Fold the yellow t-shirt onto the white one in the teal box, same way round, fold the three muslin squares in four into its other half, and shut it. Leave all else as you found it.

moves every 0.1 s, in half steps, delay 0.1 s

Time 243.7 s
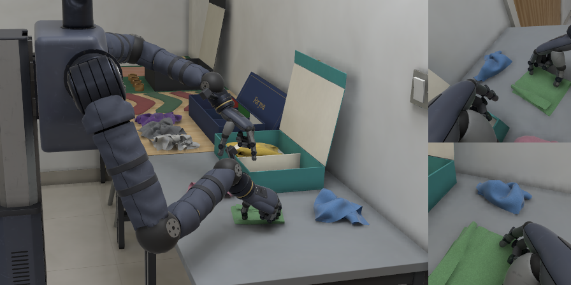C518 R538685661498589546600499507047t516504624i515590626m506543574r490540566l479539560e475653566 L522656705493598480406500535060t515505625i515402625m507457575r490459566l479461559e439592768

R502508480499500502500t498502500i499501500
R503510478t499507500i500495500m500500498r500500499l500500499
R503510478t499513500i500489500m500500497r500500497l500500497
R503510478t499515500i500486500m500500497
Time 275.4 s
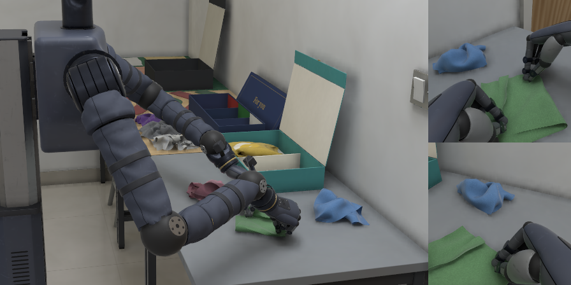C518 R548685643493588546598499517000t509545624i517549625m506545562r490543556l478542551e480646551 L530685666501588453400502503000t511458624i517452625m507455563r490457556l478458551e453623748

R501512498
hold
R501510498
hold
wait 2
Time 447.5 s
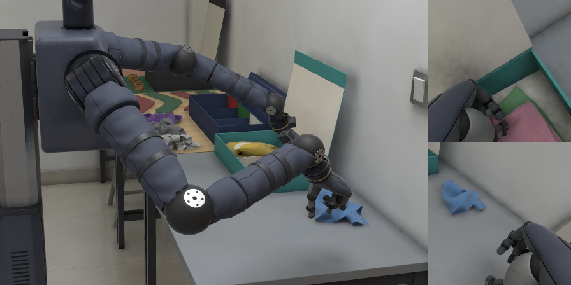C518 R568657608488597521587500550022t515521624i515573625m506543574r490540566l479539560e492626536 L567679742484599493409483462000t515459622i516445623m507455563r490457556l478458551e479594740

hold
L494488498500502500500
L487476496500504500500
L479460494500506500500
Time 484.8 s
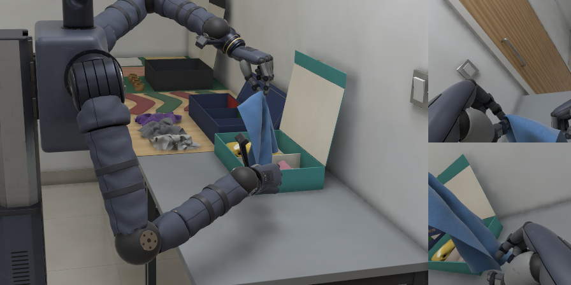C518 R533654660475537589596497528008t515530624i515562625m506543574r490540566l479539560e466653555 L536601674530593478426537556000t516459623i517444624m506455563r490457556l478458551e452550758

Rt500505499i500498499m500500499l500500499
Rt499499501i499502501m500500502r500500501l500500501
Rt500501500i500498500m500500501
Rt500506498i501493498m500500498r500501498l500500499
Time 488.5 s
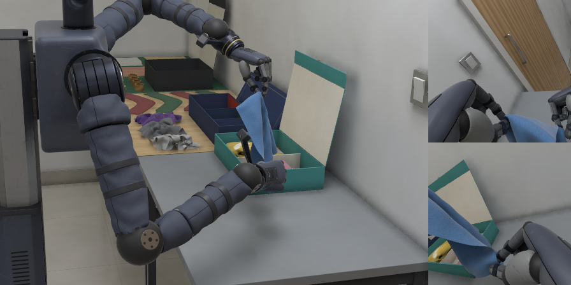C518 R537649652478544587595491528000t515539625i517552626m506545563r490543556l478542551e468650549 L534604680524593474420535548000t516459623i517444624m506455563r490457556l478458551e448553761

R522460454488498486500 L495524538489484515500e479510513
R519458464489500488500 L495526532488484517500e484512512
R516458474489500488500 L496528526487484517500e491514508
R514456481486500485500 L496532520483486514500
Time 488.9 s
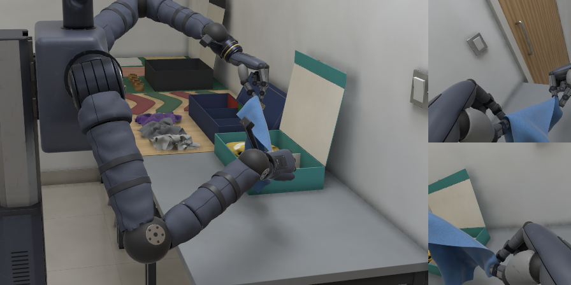C518 R541640644482553583594485530000t515539625i517552626m506545563r490543556l478542551e473645543 L533609687517593468411528536000t516459623i517444624m506455563r490457556l478458551e445555764

R512454487484502485500 L497534516482486511500
R514452490483502487500 L498536514481484509500
R513452491485502487500 L498540512481484509500
R512450493486502485500 L499542510480486511500
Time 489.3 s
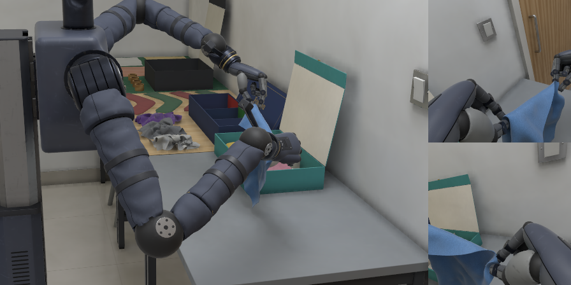C518 R544631641489564576593479531000t515539625i517552626m506545563r490543556l478542551e479641541 L532617690514589456406525522000t516459623i517444624m506455563r490457556l478458551e443561766

R510450495484502485500 L499542510480486511500
R509450497483504487500 L498540508480484511500
R509452498483504487500 L498540508481484509500
R506454502483502487500 L498538506479484508500
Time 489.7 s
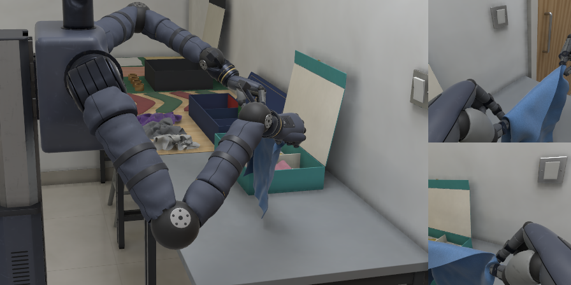C518 R547621640498573568591473531000t515539625i517552626m506545563r490543556l478542551e487636543 L532626691513583445402520507000t516459623i517444624m506455563r490457556l478458551e442569768

R503456505484502485500 L499536502477484506500
R502456507484504485500 L500534494478484504500
R502458509483506487500 L499534489480484502500
R500458513485506487500 L501532482480482502500
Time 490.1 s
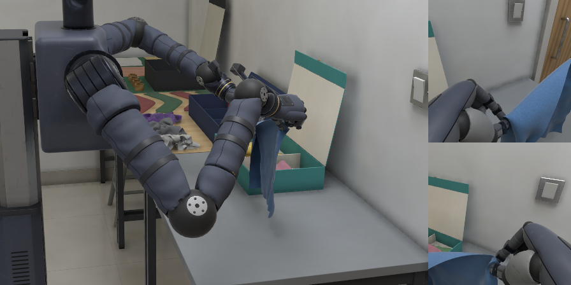C518 R548612641509581558589467533000t515539625i517552626m506545563r490543556l478542551e496631546 L532633689517574434402516493000t516459623i517444624m506455563r490457556l478458551e440582769

R499460516486504485500 L503532478479482502500
R496460520484504485500 L502532471479482502500
R496462522483504487500 L502530465479482502500
R495462524483506487500 L504528459479482502500
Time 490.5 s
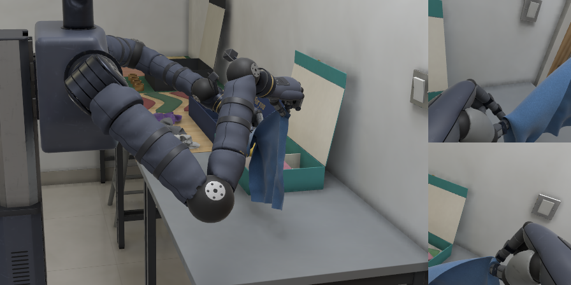C518 R548604644519586548586462534000t515539625i517552626m506545563r490543556l478542551e505625553 L533639683525563426403512478000t516459623i517444624m506455563r490457556l478458551e439600767

R494464525484506485500 L504526459479484502500
R493472523487504488500 L504522466483486501500
R495480517492502493500t502518494 L504516474487490500500
R498490508495500496500 L501508484492494500500
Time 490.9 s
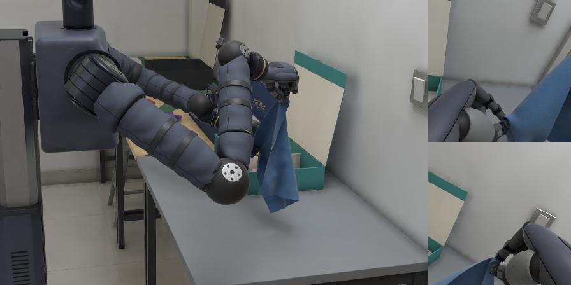C518 R547598649528588539584458535000t515539625i517552626m506545563r490543556l478542551e511620561 L534643676531554422406508467000t516459623i517444624m506455563r490457556l478458551e439614761

R498496501
hold
hold
hold
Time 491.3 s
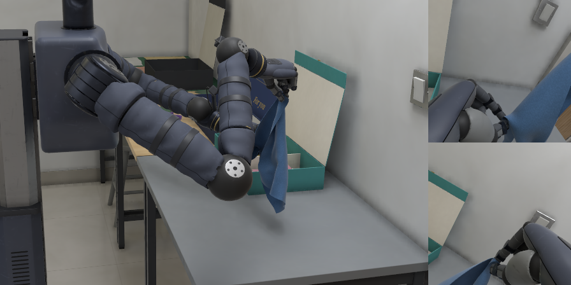C518 R547597649528588538583458536000t515540625i516553626m506545563r490543556l478542551e512619562 L534644675533552421406507466000t516459623i517444624m506455563r490457556l478458551e438616761

hold
hold
hold
hold
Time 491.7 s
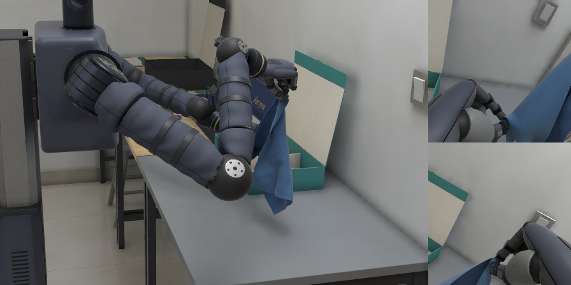C518 R547597649528588538583458536000t515540625i516553626m506545563r490543556l478542551e512619562 L534644675532552421406507466000t516459623i517444624m506455563r490457556l478458551e438616761

hold
hold
hold
hold
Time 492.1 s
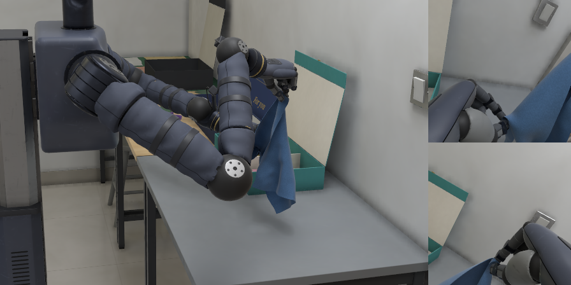C518 R547597649528588538583458536000t515540625i516553626m506545563r490543556l478542551e512620561 L534644675532552421406507466000t516459623i517444624m506455563r490457556l478458551e438616761

hold
hold
hold
hold
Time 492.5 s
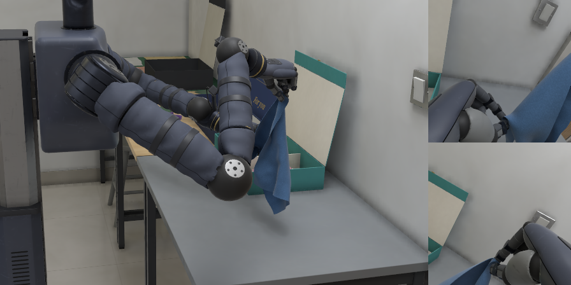C518 R547597649528588538583458536000t515540625i516553626m506545563r490543556l478542551e512620561 L534644675532552421406507466000t516459623i517444624m506455563r490457556l478458551e438616761

hold
hold
hold
hold
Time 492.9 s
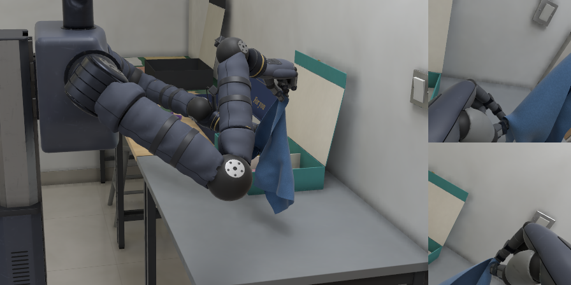C518 R547597649528588538583458536000t515540625i516553626m506545563r490543556l478542551e512620561 L534644675532552421406507466000t516459623i517444624m506455563r490457556l478458551e438616761

hold
hold
hold
hold
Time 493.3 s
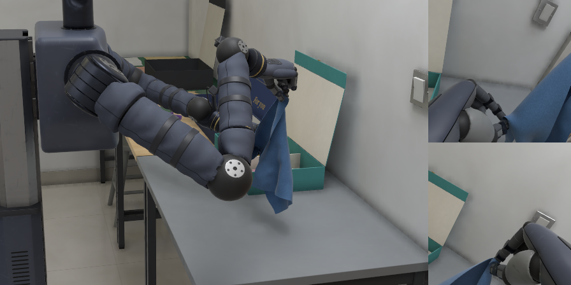C518 R547597649528588538583458536000t515540625i516553626m506545563r490543556l478542551e512620561 L534644675532552421406507466000t516459623i517444624m506455563r490457556l478458551e438616761

hold
hold
hold
hold
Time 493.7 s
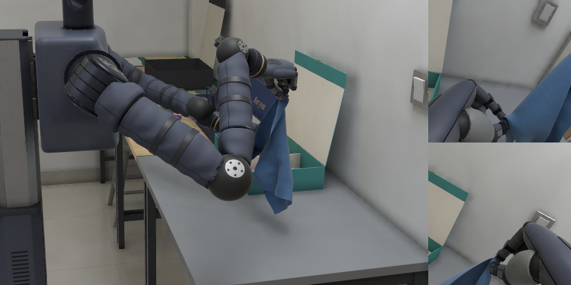C518 R547597649528588538583458536000t515540625i516553626m506545563r490543556l478542551e512620561 L534644675532552421406507466000t516459623i517444624m506455563r490457556l478458551e438616761

hold
hold
hold
hold
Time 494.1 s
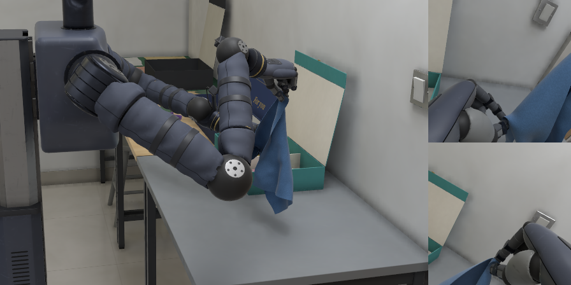C518 R547597649528588538583458536000t515540625i516553626m506545563r490543556l478542551e512620561 L534644675532552421406507466000t516459623i517444624m506455563r490457556l478458551e438616761

hold
hold
hold
hold
Lt500498499i500503498m500500502r500502502l501501502
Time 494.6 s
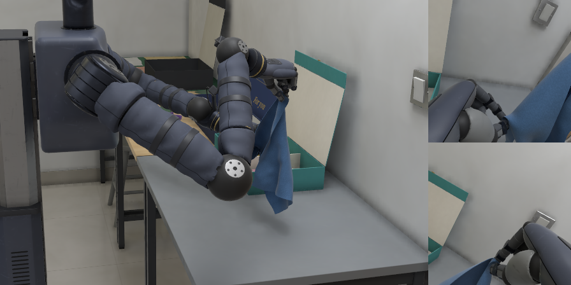C518 R547597649528588538583458536000t515540625i516553626m506545563r490543556l478542551e512620561 L534644675532552421406507466000t516459623i517444624m506455563r490457556l478458551e438616761

Lt500509501i499493500m500501507r500504504l500501503
Lt499516502i498487501m500500507r500501506l501502507
Lt500516502i499487502m500500504r500501505l501502506
Lm500500502
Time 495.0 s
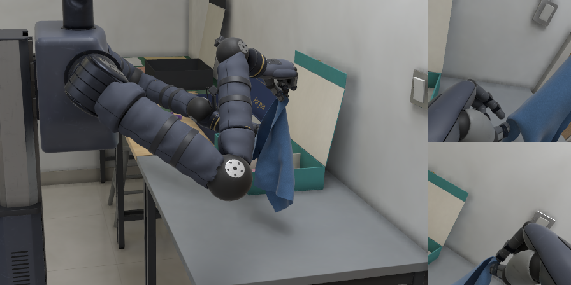C518 R547597649528588538583458536000t515540625i516553626m506545563r490543556l478542551e512619561 L534644675532552421406507466009t515470624i515435625m507456570r490459561l479460556e438616761

Lt500504500m500500502r500500502l500500502
R500500500 Lr500500502l500500501
Lm500500502r500500502
Lr500500502
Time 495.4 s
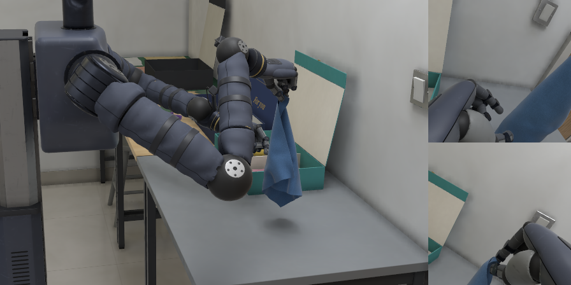C518 R547597649528588538583458536000t515540625i516553626m506545563r490543556l478542551e512620561 L534644675532552421406507466018t515476624i515431626m507456572r490460564l479461559e438616761

Lm500500502
hold
hold
hold
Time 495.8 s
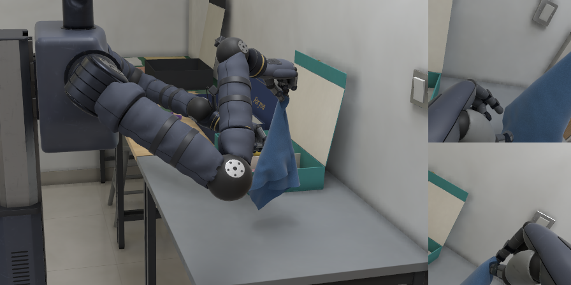C518 R547597649528588538583458536000t515540625i516553626m506545563r490543556l478542551e512620561 L534644675532552421406507466018t515476624i515431626m507456574r490460566l479461559e438616761

hold
R504500501502506501500 L495498509500496500500t500502500i500498500
R508500502503510503500 L490496518498492501500t500503500i500497500
R510500503503514505500 L484496526496488501500
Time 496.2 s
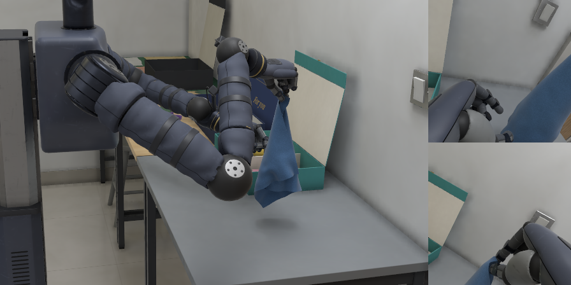C518 R547597649529588538585458533000t515540625i516553626m506545563r490543556l478542551e512620563 L534644676534552422407507464019t515477624i515429626m507456574r490460566l479461559e436616761

R511500503503518505500 L480496532496486501500e464500510
R515498507505520506500 L478498531495484503500e464500508
R515500505505520506500 L480498523495482503500t500502500i500498500e468508503
R515502505505520506500 L484500512496482501500e476518497
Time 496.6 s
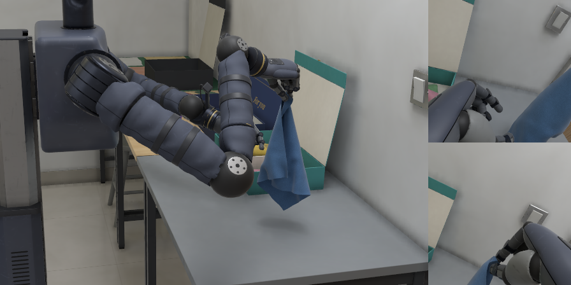C518 R550597650530588537590461521000t515540625i516553626m506545563r490543556l478542551e513619568 L530643683541550424411504454022t515479624i515428626m507456574r490460566l479461559e429617763

R515500505505520504500 L489500503494482498500
R515498505507522504500 L490500499494482498500
R515500505507522504500 L489500497494482498500
R515502507507520504500 L489502497496482499500
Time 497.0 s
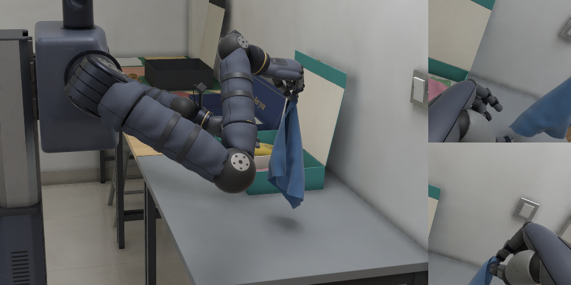C518 R554597651532587536593464505000t515540625i517553626m506545563r490543556l478542551e514619573 L528643684552547429418503443025t515480624i515426626m507456574r490460566l479461559e426622760

R515502507507520504500 L489502495497480497500
R515500505508520502500 L492504493495480496500
R515500505508520502500 L492504493494482498500
R515500507507520504500 L492506493496482499500
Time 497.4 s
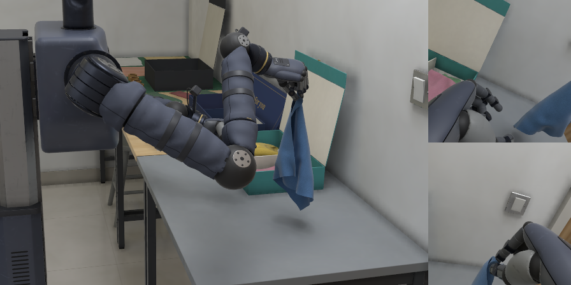C518 R557598652535586536593466489000t515540625i517553626m506545563r490543556l478542551e514620579 L526643683562544435427502432025t515480624i515426626m507456574r490460566l479461559e424630755

R515500507507520504500 L492506493497482497500
R515500507508520502500 L492506493495482496500e498530472
R515502507508520502500 L492506493494482498500
R513502506507516504500 L494506492496484499500
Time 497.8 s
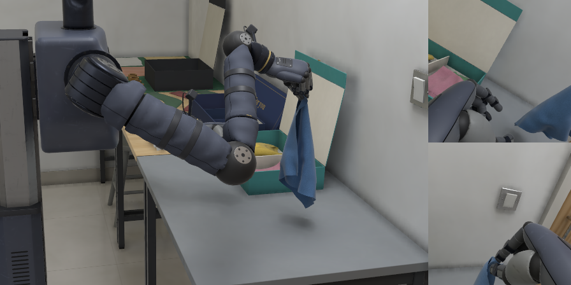C518 R560598654538585536592470473000t515540625i517553626m506545563r490543556l478542551e515619584 L525644682571541442437501423025t515480624i515426626m507456574r490460566l479461559e423636750

R509500505505512504500 L496506493498488499500
hold
R502500501
hold
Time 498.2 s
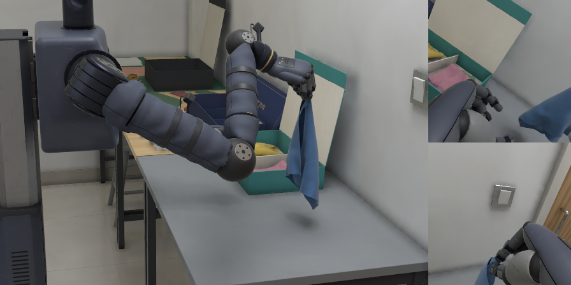C518 R562598655539585536590473466000t515540625i517553626m506545563r490543556l478542551e515619587 L524645681575540447442500418025t515480624i515426626m507456574r490460566l479461559e423639746

R500500500
hold
hold
hold
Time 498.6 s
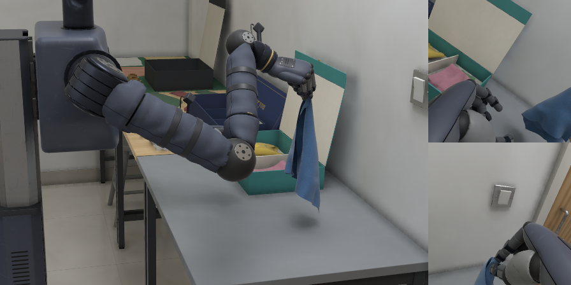C518 R562598655539585535590473466000t515540625i517553626m506545563r490543556l478542551e515619587 L524645681575540447442500418025t515480624i515426626m507456574r490460566l479461559e423639746

hold
hold
hold
hold
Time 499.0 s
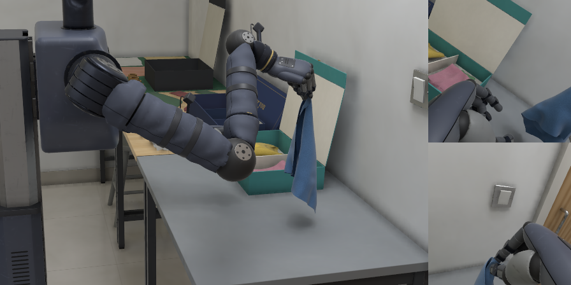C518 R562598655539585535590473466000t515540625i517553626m506545563r490543556l478542551e515619587 L524645681575540447442500418025t515480624i515426626m507456574r490460566l479461559e423639746

hold
hold
hold
hold
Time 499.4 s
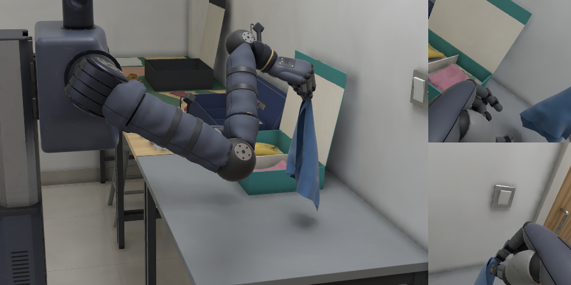C518 R562598655539585535590473466000t515540625i517553626m506545563r490543556l478542551e515619587 L524645681575540447442500418025t515480624i515426626m507456574r490460566l479461559e423639746

hold
hold
hold
hold
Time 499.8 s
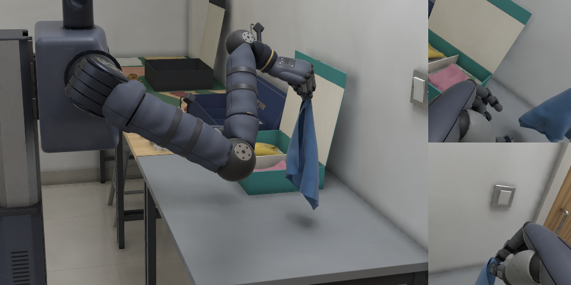C518 R562598655539585535590473466000t515540625i517553626m506545563r490543556l478542551e515619587 L524645681575540447442500418025t515480624i515426626m507456574r490460566l479461559e423639746

hold
hold
hold
hold
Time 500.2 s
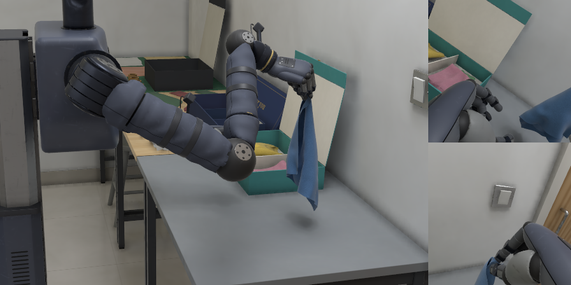C518 R562598655539585535590473466000t515540625i517553626m506545563r490543556l478542551e515619587 L524645681575540447442500418025t515480624i515426626m507456574r490460566l479461559e423639746

hold
hold
hold
hold
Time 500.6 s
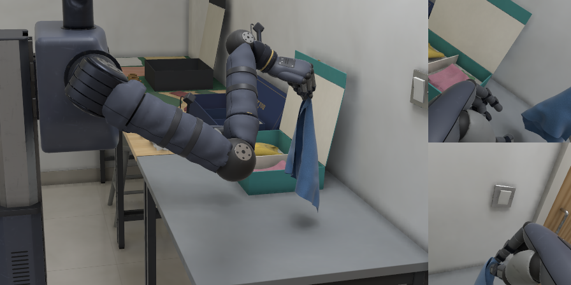C518 R562598655539585535590473466000t515540625i517553626m506545563r490543556l478542551e515619587 L524645681575540447442500418025t515480624i515426626m507456574r490460566l479461559e423639746

hold
hold
hold
hold
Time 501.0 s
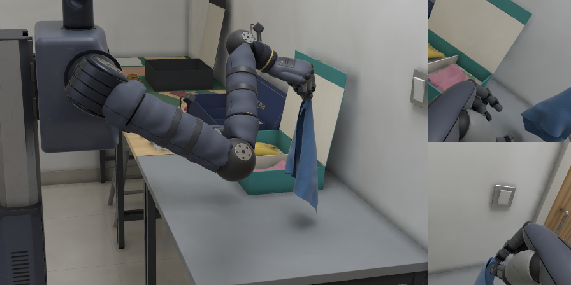C518 R562598655539585535590473466000t515540625i517553626m506545563r490543556l478542551e515619587 L524645681575540447442500418025t515480624i515426626m507456574r490460566l479461559e423639746

hold
hold
hold
hold
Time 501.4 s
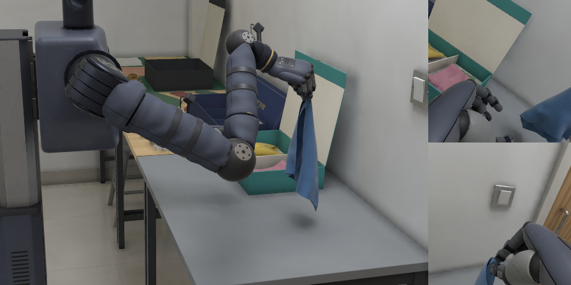C518 R562598655539585535590473466000t515540625i517553626m506545563r490543556l478542551e515619587 L524645681575540447442500418025t515480624i515426626m507456574r490460566l479461559e423639746

hold
hold
hold
hold
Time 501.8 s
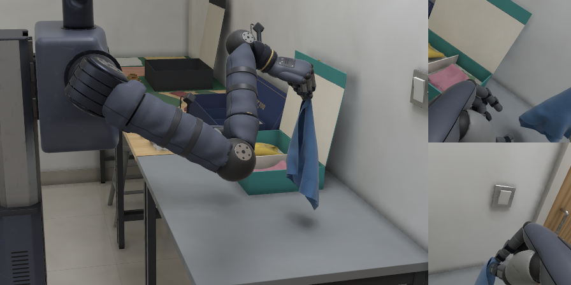C518 R562598655539585535590473466000t515540625i517553626m506545563r490543556l478542551e515619587 L524645681575540447442500418025t515480624i515426626m507456574r490460566l479461559e423639746

hold
hold
hold
hold
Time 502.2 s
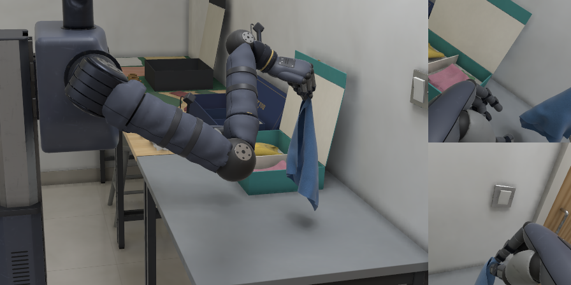C518 R562598655539585535590473466000t515540625i517553626m506545563r490543556l478542551e515619587 L524645681575540447442500418025t515480624i515426626m507456574r490460566l479461559e423639746

hold
hold
hold
hold
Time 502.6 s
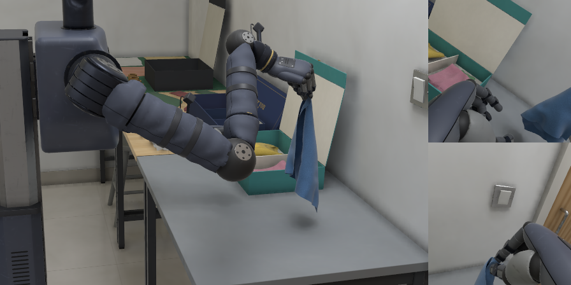C518 R562598655539585535590473466000t515540625i517553626m506545563r490543556l478542551e515619587 L524645681575540447442500418025t515480624i515426626m507456574r490460566l479461559e423639746

hold
hold
hold
R498500499498494499500 L501500502500502500500
R496498499496486499500 L501500504500506500500
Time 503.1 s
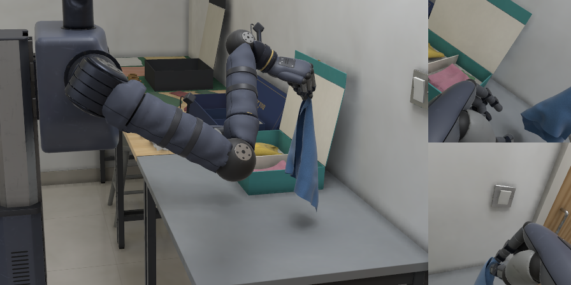C518 R562598655539585535590472467000t515540625i517553626m506545563r490543556l478542551e515619586 L524645681575540447442500418025t515480624i515426626m507456574r490460566l479461559e423639747

R494498498495476496500 L503500505501510498500
R490498497493470496500 L504500507499512498500
R490500497492468498500 L504500507498512499500
R492498498492468498500 L504500507500512500500
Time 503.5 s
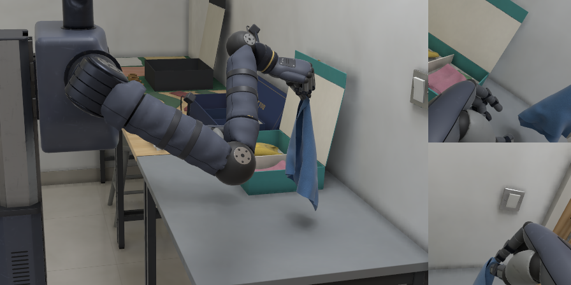C518 R561598654534586538594469485000t515540625i517553626m506545563r490543556l478542551e514620580 L525645682571539441436500423025t515480624i515426626m507456574r490460566l479461559e421635751

R492498498492468498500e501496463 L504502507500512500500
R492498498492466498500 L506502508500514500500
R490498499492466498500 L506500508498514499500
R492498500493468496500 L504500507498512499500
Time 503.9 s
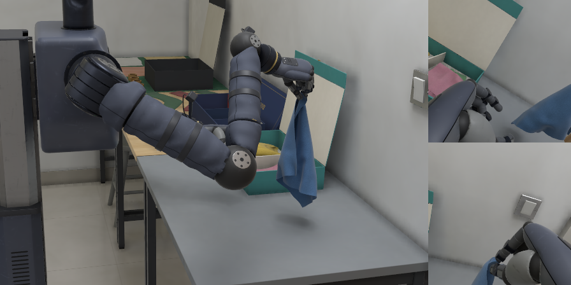C518 R559597654526588540594467510000t515540625i517553626m506545563r490543556l478542551e514619573 L526645684565539435429500429025t515480624i515426626m507456574r490460566l479461559e421631755

R492498498493468496500 L502502507500512500500
R492500498492468498500 L504500507501512498500
R492500498492468498500 L504500507501514498500
R492498500492468498500 L505500506498514499500
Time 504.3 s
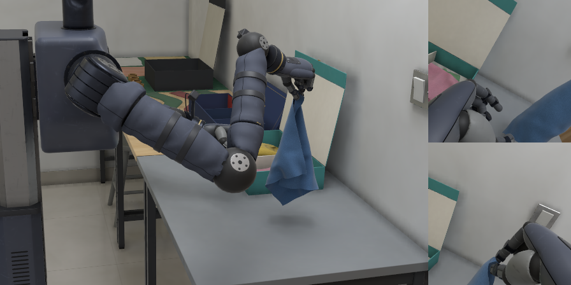C518 R557597654519590540588466533000t514540625i517553626m506545563r490543556l478542551e514618568 L526646685559538429423500436025t515480624i515426626m507456574r490460566l479461559e420627758

R492498500490466497500 L505502506500512500500
R492498500493466496500 L505502506500512500500
R492498498495468494500 L504502507500512500500
R492500498496468493500 L504500507498512499500
